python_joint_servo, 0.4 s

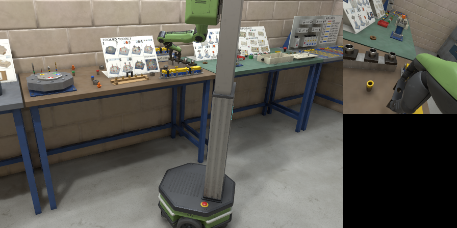R joints 3 37 81 -111 141, 319 -531 979, 5 -25 -97, -84 -53 9, 27, tips 14 18 124, 14 74 125, 6 45 62, -11 43 56. Torso joints 928. Base. Camera -203 1550 1472, 23 -88 -41, -96 -26 3
arm.servo_j([0.047, 0.639, 1.418, -1.945, 2.461])
arm.gripper.move(0.027)
arm.move_thumb(0.014, 0.018, 0.124)
arm.move_index(0.014, 0.074, 0.125)
arm.move_middle(0.006, 0.045, 0.062)
arm.move_ring(-0.011, 0.043, 0.056)
torso.move(0.928)
base.move(0.000, 0.000, 0.000)

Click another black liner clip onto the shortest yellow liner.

arm.servo_j([0.020, 0.648, 1.458, -1.924, 2.438])
arm.gripper.move(0.011)
arm.move_thumb(0.016, 0.050, 0.115)
arm.move_index(0.019, 0.043, 0.115)
arm.move_middle(0.006, 0.044, 0.063)
